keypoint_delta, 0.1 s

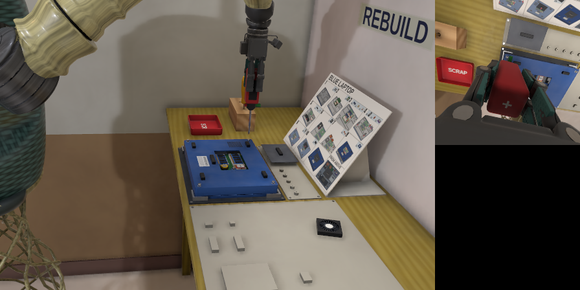R 133 377 1353, 0 100 -1, 8 -1 -100, 41. Camera 607, 2 40 92, 100 -5 0

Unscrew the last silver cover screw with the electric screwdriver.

R502516501501499490500499510
